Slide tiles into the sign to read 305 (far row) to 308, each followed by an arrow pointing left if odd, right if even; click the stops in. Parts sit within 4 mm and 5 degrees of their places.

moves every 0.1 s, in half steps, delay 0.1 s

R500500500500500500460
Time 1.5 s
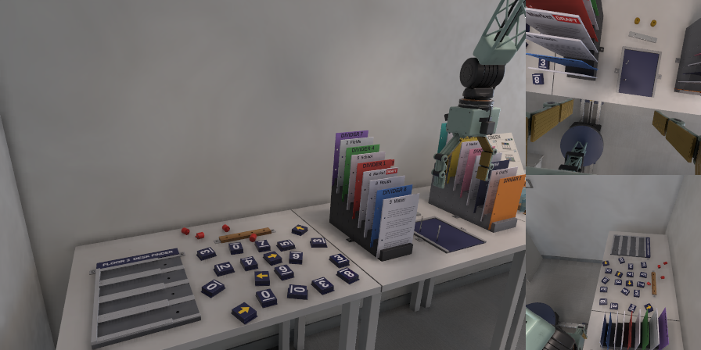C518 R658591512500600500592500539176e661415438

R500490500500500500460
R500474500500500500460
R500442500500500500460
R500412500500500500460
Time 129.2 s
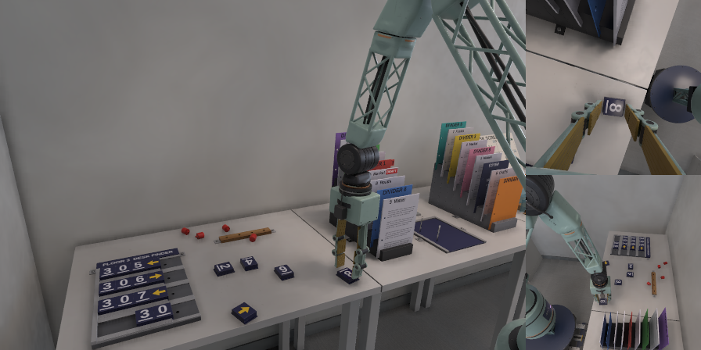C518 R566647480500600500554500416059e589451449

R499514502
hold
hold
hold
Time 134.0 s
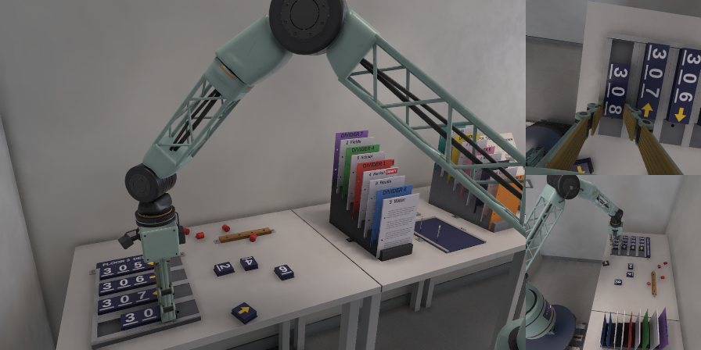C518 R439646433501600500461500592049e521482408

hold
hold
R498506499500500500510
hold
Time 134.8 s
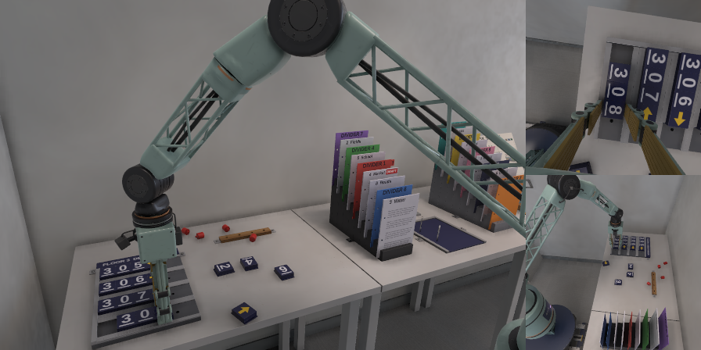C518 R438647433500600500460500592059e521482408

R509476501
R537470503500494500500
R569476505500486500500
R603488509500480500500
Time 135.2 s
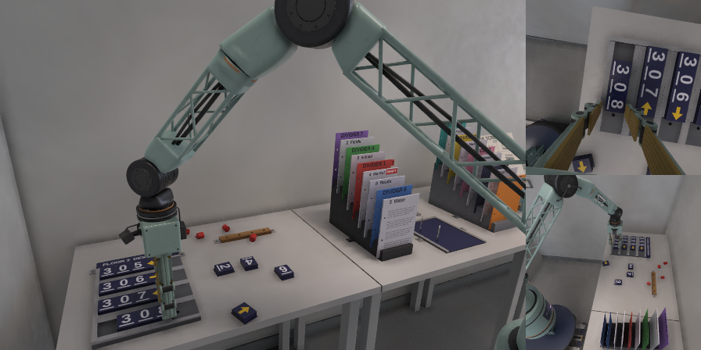C518 R445642433500600500456500590059e527476408

R623494511500476500500
R634498513499474497500
R632500512500474496500
R627506512499476495500
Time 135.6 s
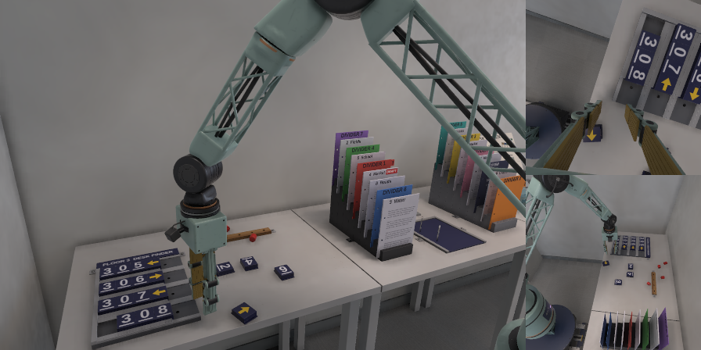C518 R468641435498600501443499582059e537466410

R617510510499478495500
R583516509499484495500
R548520505500490496500
R518516501
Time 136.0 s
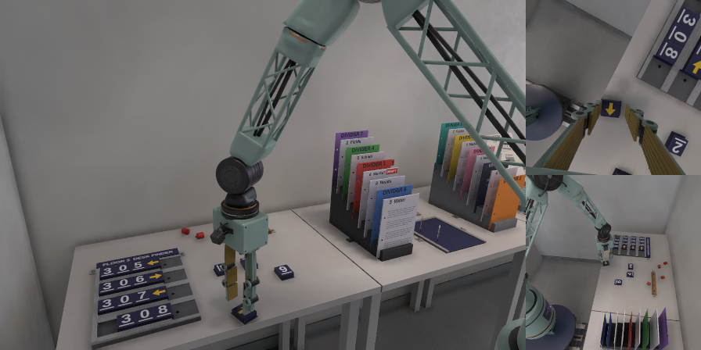C518 R489644437498600500432499573059e547459413

hold
hold
hold
R501508503
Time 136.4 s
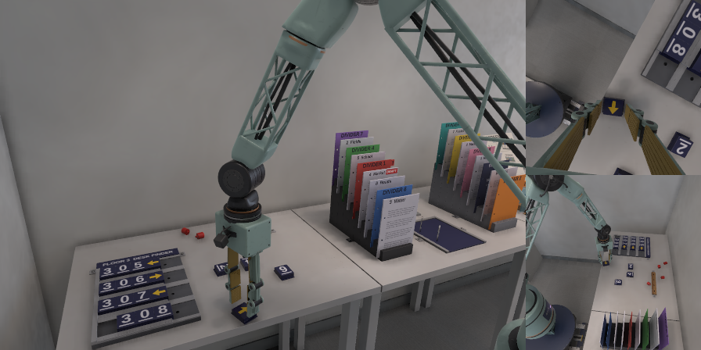C518 R490645437500600500431500573059e546460413

R501516503
R502522501
R501520498
hold
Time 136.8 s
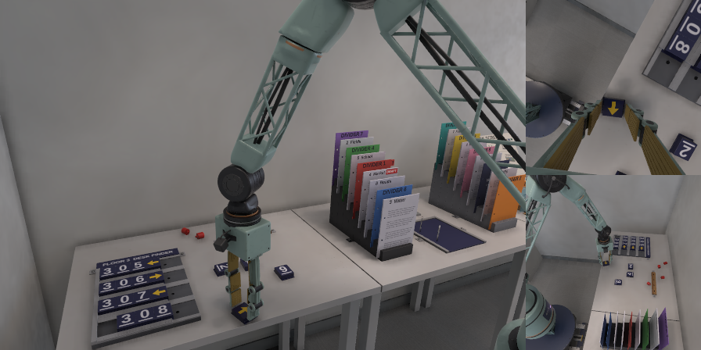C518 R490649437500600500432500573059e544462415

R500504500
hold
hold
R500500500500500500460
R500500500500500500460
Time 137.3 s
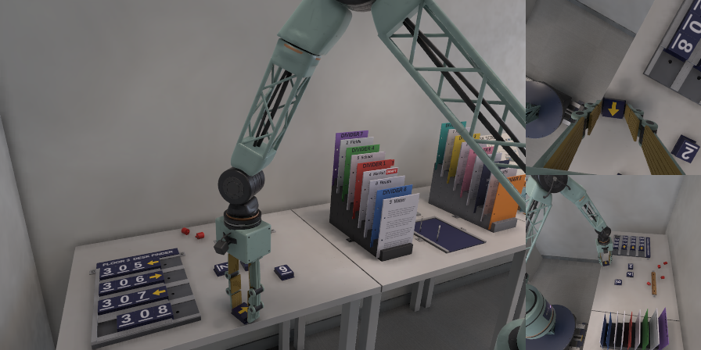C518 R490649437500600500432500573059e544462415

R499500502500500500460
R499500502500500500460
R500500500500500500490
R500500500500500500490
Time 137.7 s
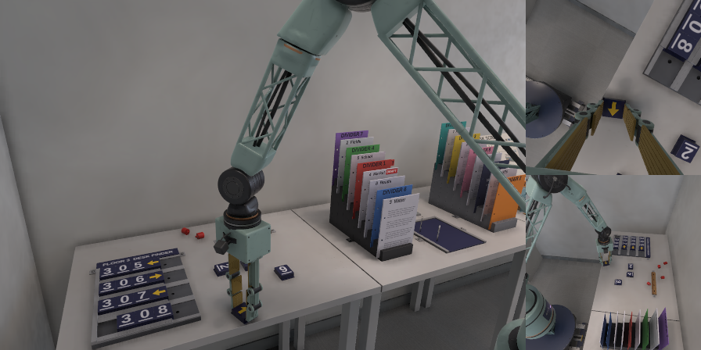C518 R490649437500600500432500573049e544462415

R500498500500500500490
R500488500
R498476499
R494460499
R482452499498504499500
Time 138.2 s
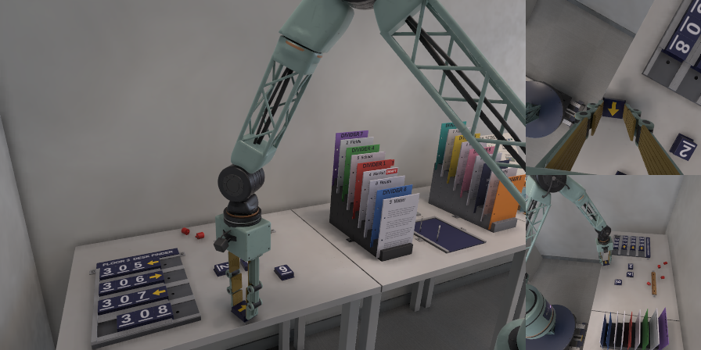C518 R490647437500600500432500573049e545461414

R451462501498512499500
R418482501499522497500
R391500501501528498500
R379502501502530501500
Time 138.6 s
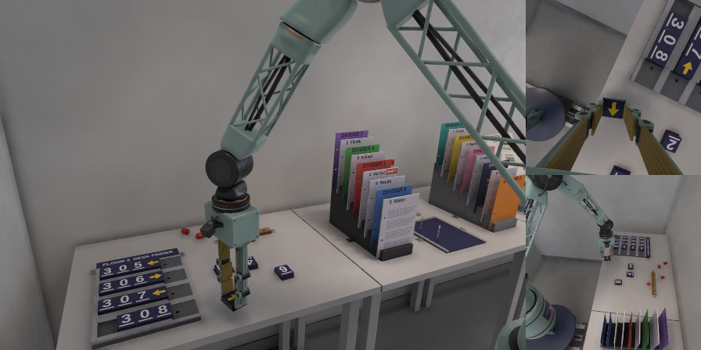C518 R481639437501600500438501578049e545460412

R377506500502530504500
R388512502501528505500
R417522500501520505500
R449528500500512507500
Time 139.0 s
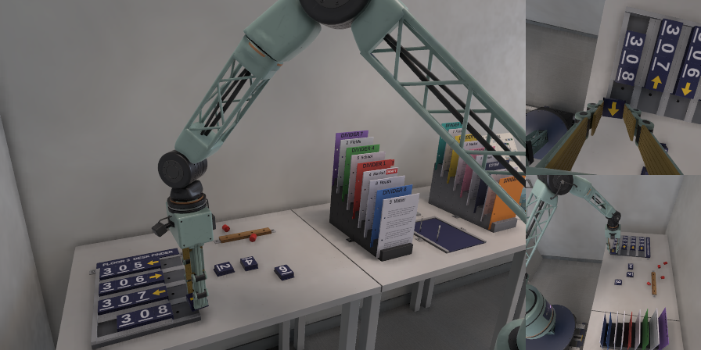C518 R457640438503600500456501590049e532471411

R478528501
R495522501500502504500
R500518500
R501514498
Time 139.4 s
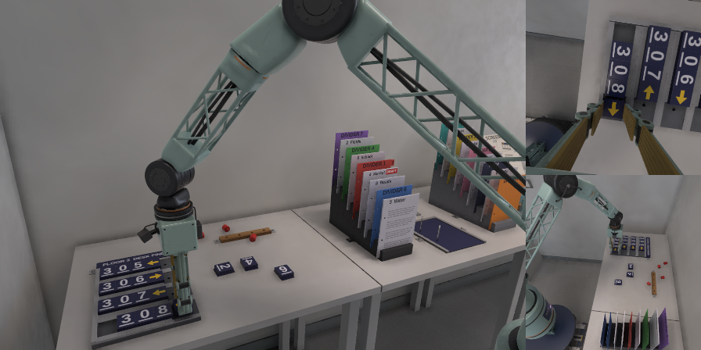C518 R450645438501600500461500592049e527476412

hold
hold
R490506497
R477506491
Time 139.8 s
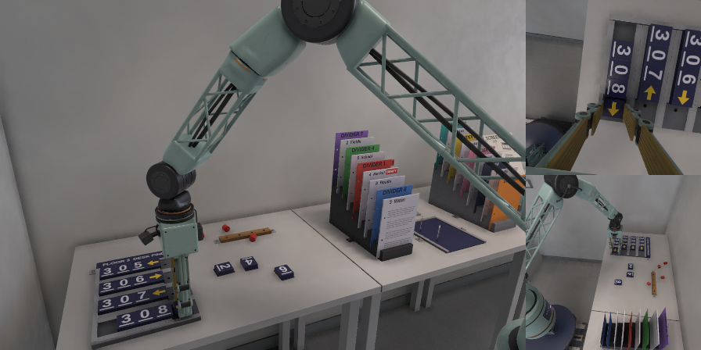C518 R450646438500600500461500592049e527477412

R457506482
R447506476
R450506478
R465506484
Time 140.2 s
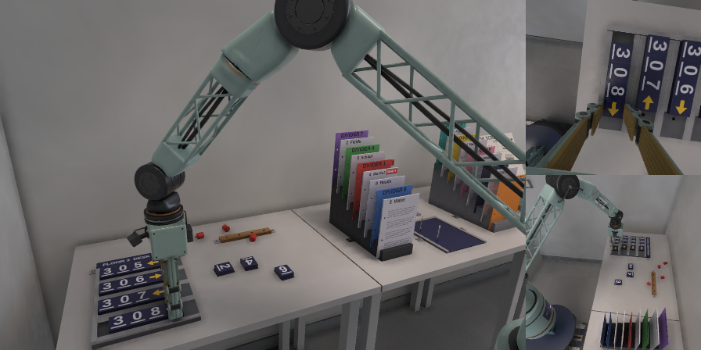C518 R441646434501600500461500592049e522481409

R483506493
R493506496
hold
hold
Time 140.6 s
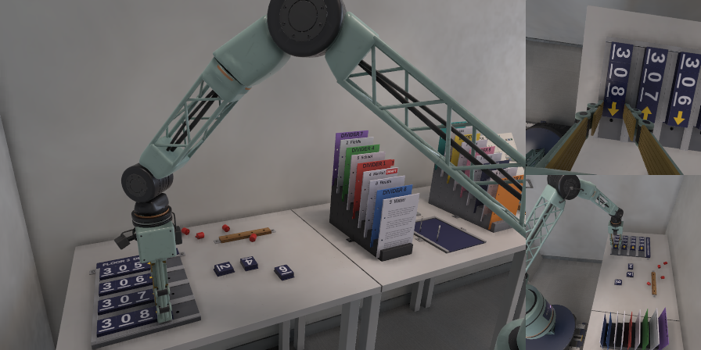C518 R438646433500600500461500592049e521482409

R500506500500500500510
hold
hold
hold
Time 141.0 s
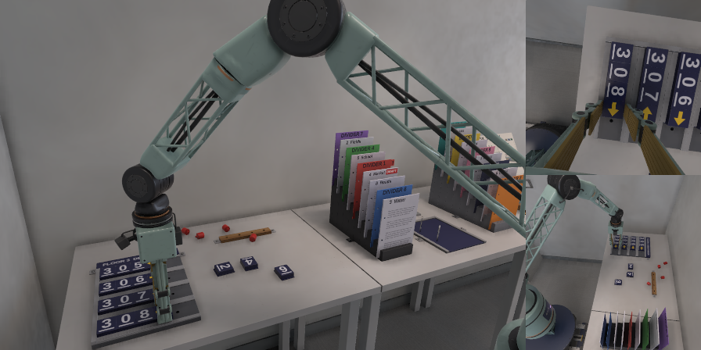C518 R438647433500600500461500592058e521482409

R500498500
R500486500
R506474510500506500500
R516474532500520504500
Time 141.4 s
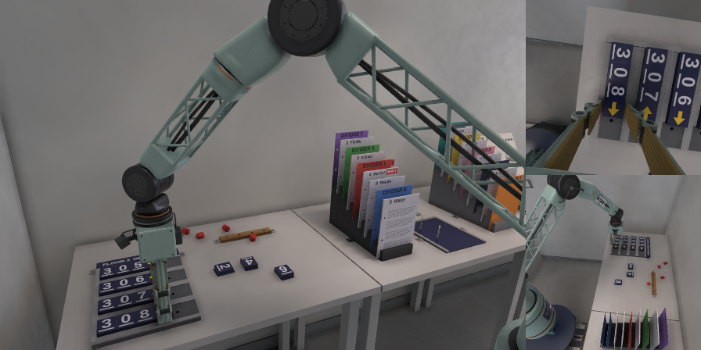C518 R438645433500600500461500592059e523481409

R532484560498538508500
R549494591497556512500
R559498610496568514500
R562496617500572516500
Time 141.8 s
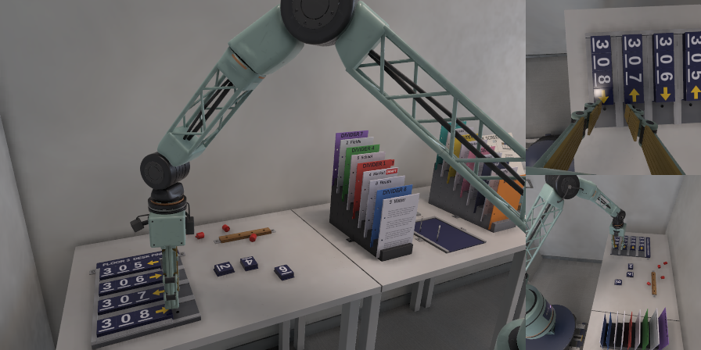C518 R444642444495600500485499599059e528476415

R562498617503572515500
R563498615505572515500
R559498613507570511500
R554498603508564509500
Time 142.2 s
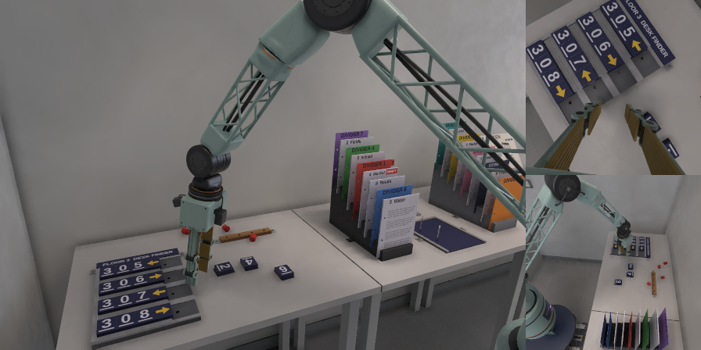C518 R456642468484599505536501593059e540471427

R549498595511560509500
R547498590512554507500
R542498582511550504500
R540498579512548503500
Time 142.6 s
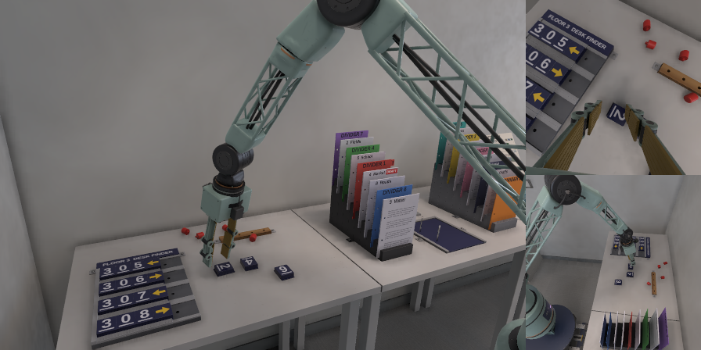C518 R467641488481597517572502570059e546468434

R539498576512548503500
R537500575513546501500
R537498575513546501500
R540498579513548501500
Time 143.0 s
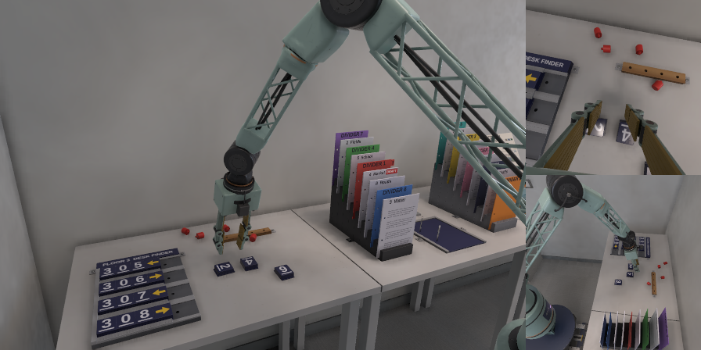C518 R476641504486595528591501542059e548469439

R545496586516554500500
R546500592517556498500
R545506591515556497500
R542512582514550496500
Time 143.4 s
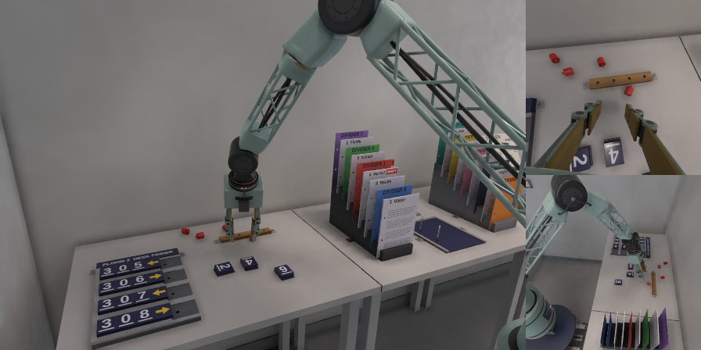C518 R485641521497592538600501506059e548472444

R524516553511532497500
R509518524509514496500
R501510505506504497500
hold
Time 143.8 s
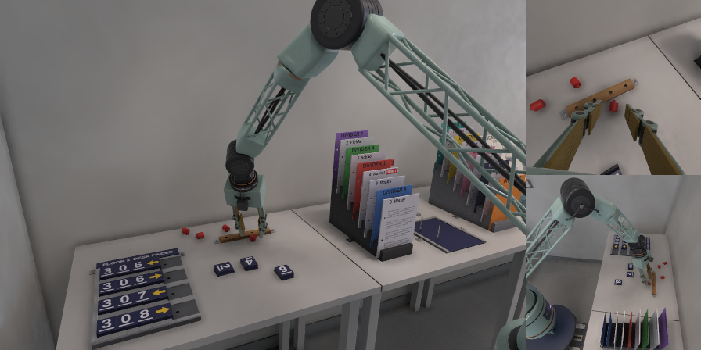C518 R491644533508590542598500481059e545479450

hold
hold
R499500502500500500474
hold
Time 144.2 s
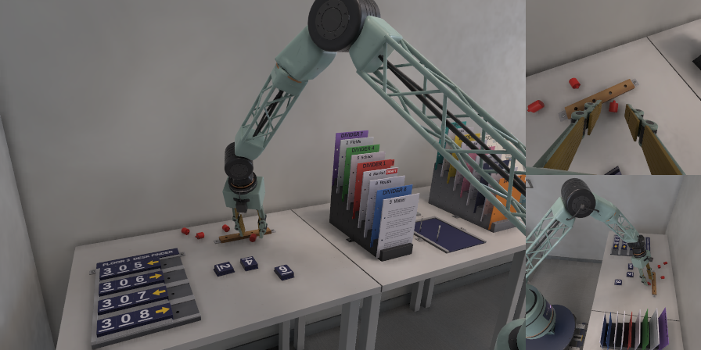C518 R491644533509590543598500481059e544479449

hold
hold
hold
hold
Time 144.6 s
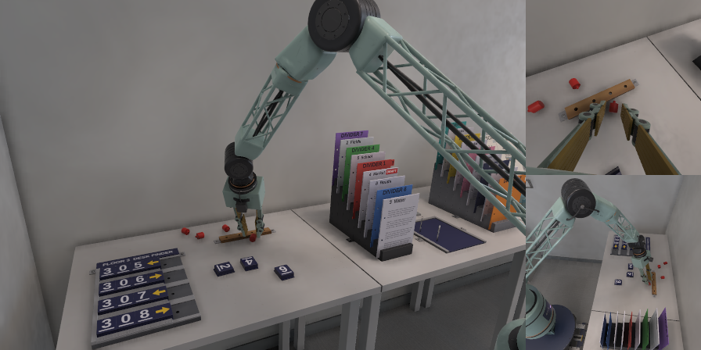C518 R491644533509590543598500481033e545479449

hold
R500502500
R501506498503498499500
R501514498
R501524498
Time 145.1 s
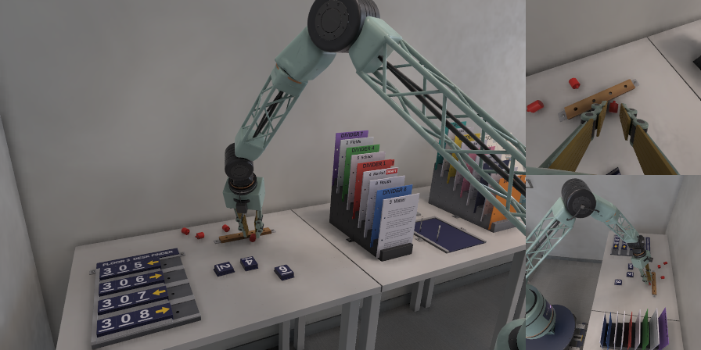C518 R491646533508589544598500482033e544480449

R502526501
R500520500
R500510500
hold
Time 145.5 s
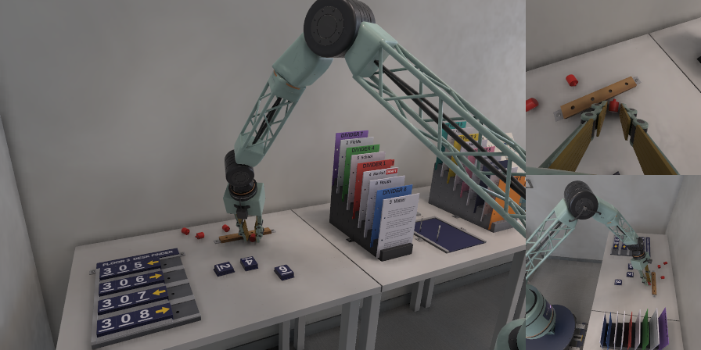C518 R491650533509589544598500482033e542482450

hold
hold
R500500500500500500467
hold
hold
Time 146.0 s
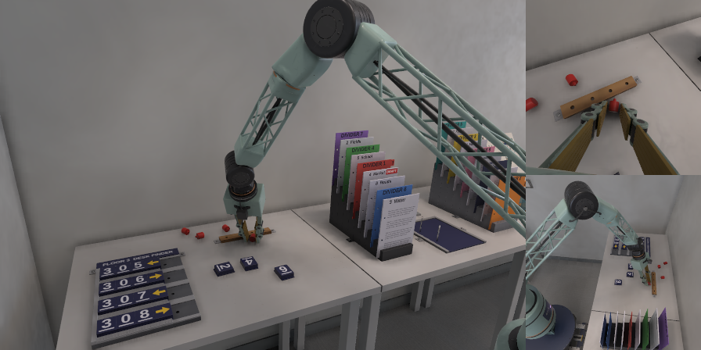C518 R491650533509589544598500482033e542482451

hold
hold
hold
R500496500
R500482500
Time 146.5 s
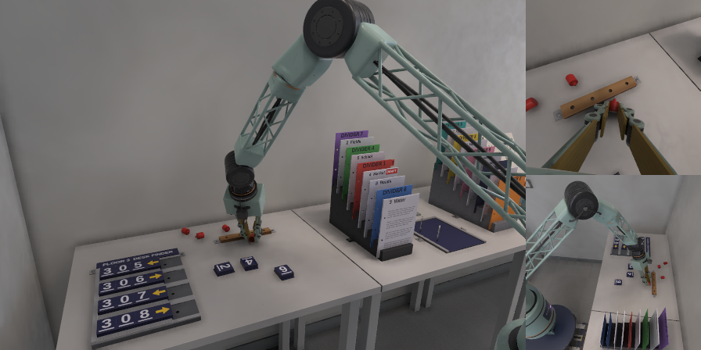C518 R491650533509589545598500482022e542482450

R498464499
R498444499
R497436498496502500500
R484454488485508503500
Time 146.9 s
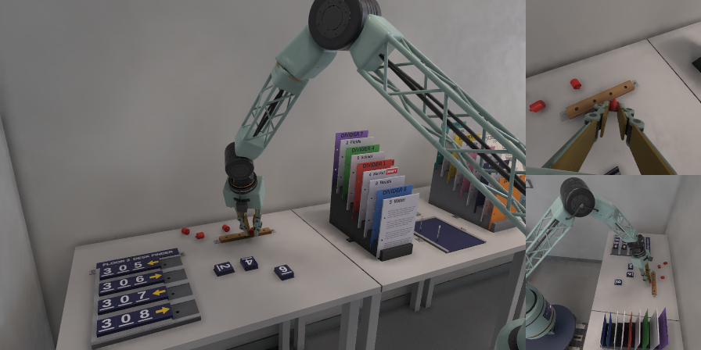C518 R491642533508589545598500482022e545479448

R467480481475516507500
R453500473468522507500
R449504468463522511500
R442506464459524515500
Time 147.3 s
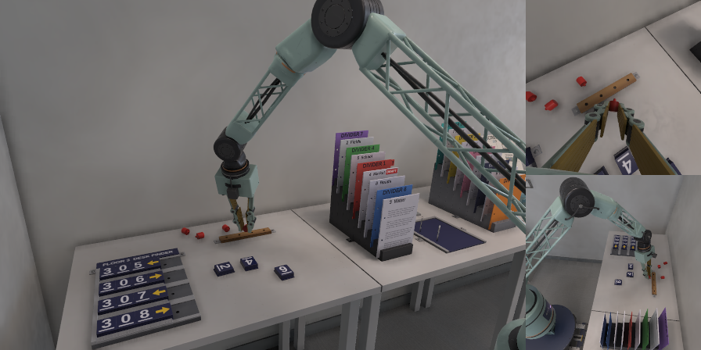C518 R483637527509596525595499468022e545479450

R437506461454528520500
R432506458452530523500
R431506455452530527500
R430506457454530531500
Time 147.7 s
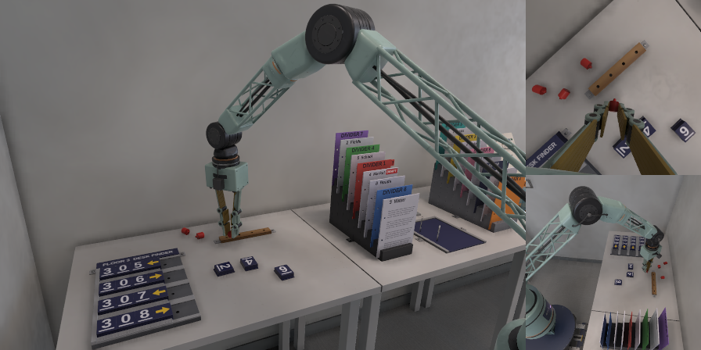C518 R471638520501600499588498452022e544486457

R431504460456530532500
R431504460458530536500
R432502458459530539500
R432504458461530540500
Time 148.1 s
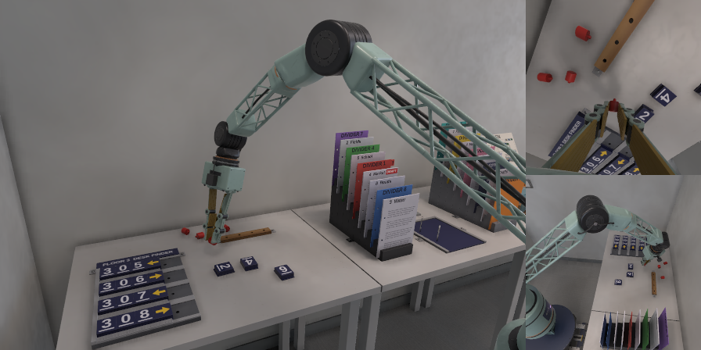C518 R457639511478594473576499436022e546492465

R433502461463532541500
R433502461464532542500
R434504462468530544500
R438504464470530543500
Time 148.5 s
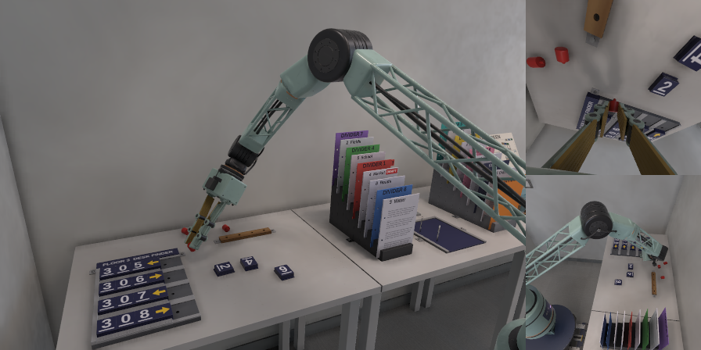C518 R443639502449576460561500421022e548496471

R441502466473528542500
R443504467477526540500
R450514471482524536500
R459522479486520529500
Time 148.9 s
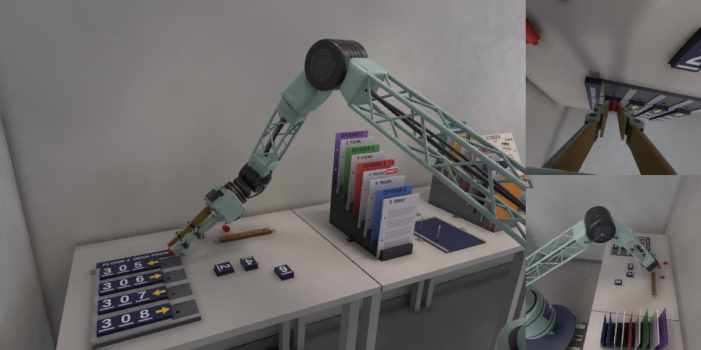C518 R431639495424553461546500411022e546501475

R478524490492512518500
R492522498
R502512501
R503506499
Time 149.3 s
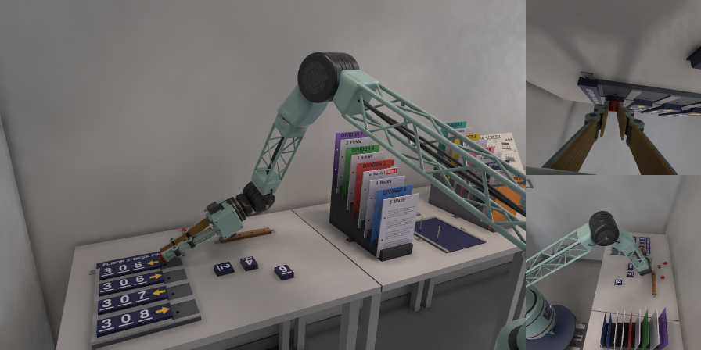C518 R427643493417542465539500408022e543509477

hold
hold
hold
R499502502
R499504502501500498500
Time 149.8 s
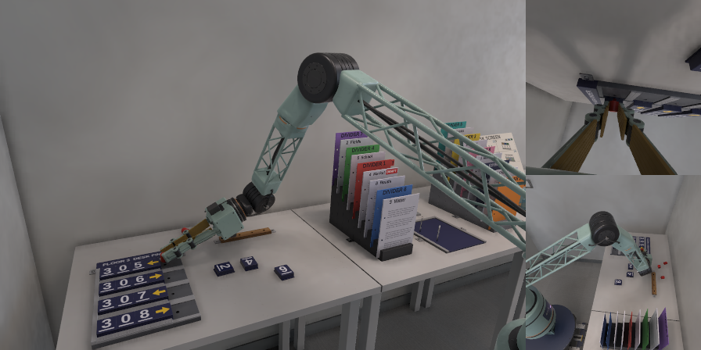C518 R427644493417543465539500408022e543509477

R499510502
R500514500
R500514500
R500510500
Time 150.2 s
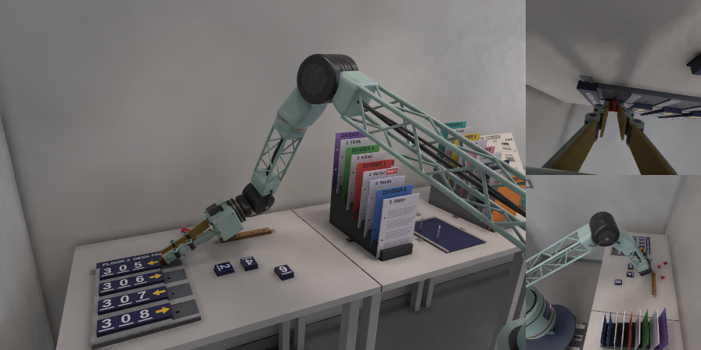C518 R427646493417543465539500408022e542511477

hold
hold
hold
R498504499
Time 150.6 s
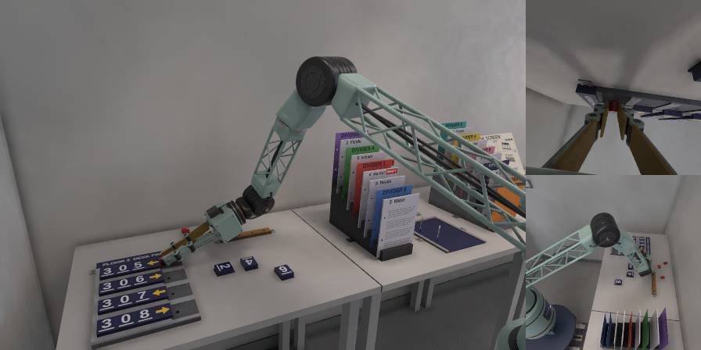C518 R427647493417543465539500408022e542511477

R498508499
R498516499
R498522499
R497526498
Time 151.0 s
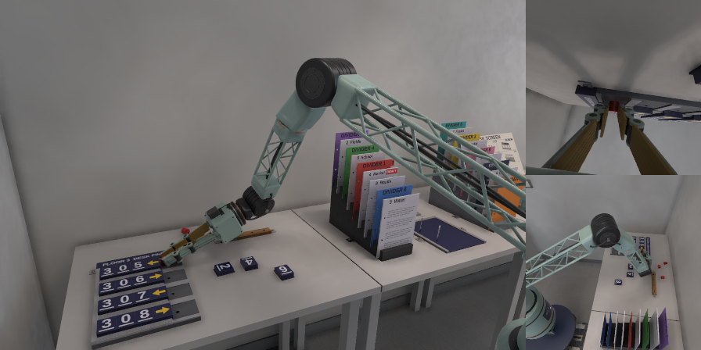C518 R427648493417542465539500408022e541512478

R497528498
hold
R494526499
hold
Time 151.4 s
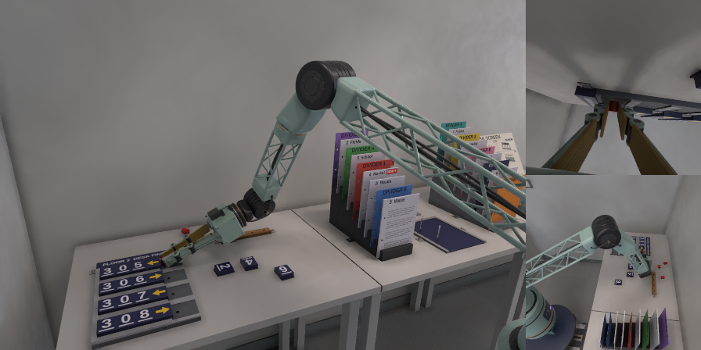C518 R427648493416541464540500408022e541514479

hold
R495522497
R497518498
R498512499
R498504499
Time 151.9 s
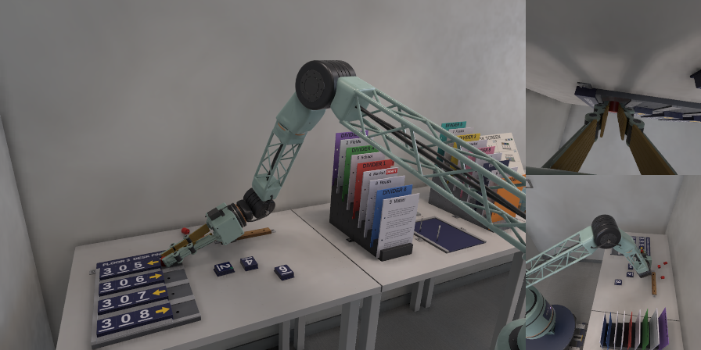C518 R427648493416542464539500408022e541514479

R500500500
R500498500
hold
R500496500
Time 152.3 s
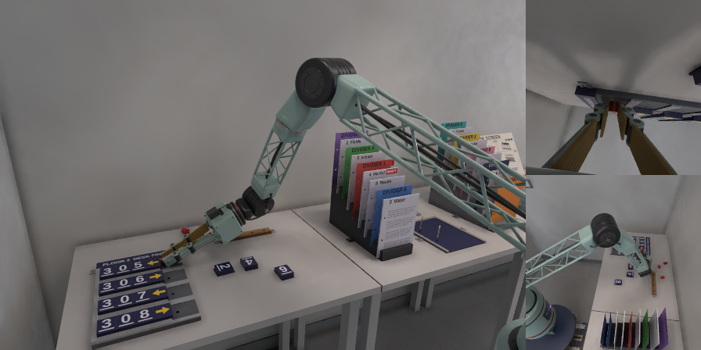C518 R427648493417543465539500408022e541512478

hold
hold
R500498500499500502510
hold
hold
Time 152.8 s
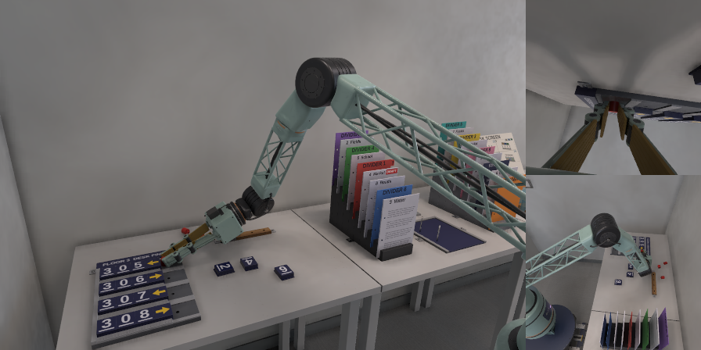C518 R427648493417543465539500408024e541512478

hold
R502494501
R500482500
R501466503501500498500
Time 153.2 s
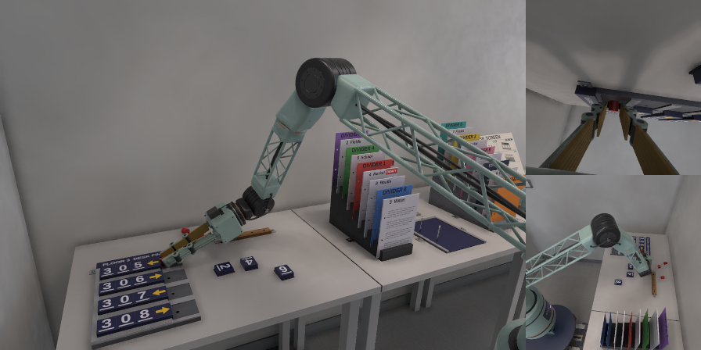C518 R427647493417543465539500408032e542511477

R502458508502500497500
R511462529505496487500
R521480559510492476500
R530492584516490465500
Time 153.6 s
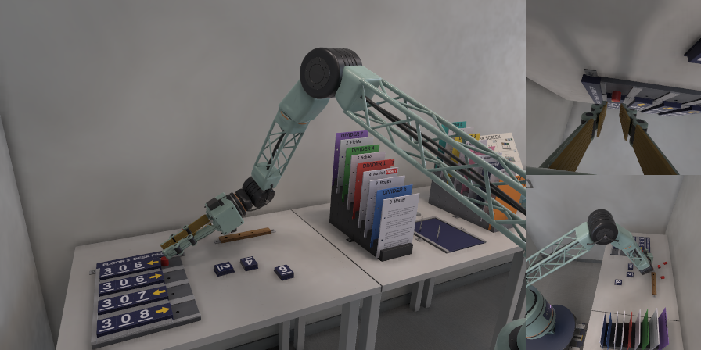C518 R428640497420548465540500409032e546504476

R535500595518490462500
R534498596520490461500
R535498599523490460500
R535498599523490460500
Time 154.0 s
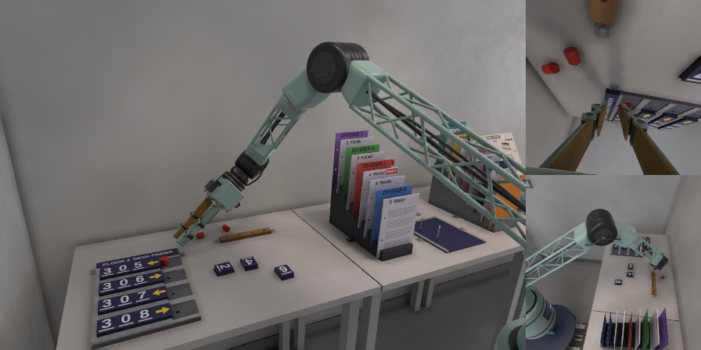C518 R435639514435568465547499412032e548503478

R536500602526490459500
R537504604526490459500
R529514586524494467500
R520528560519496476500
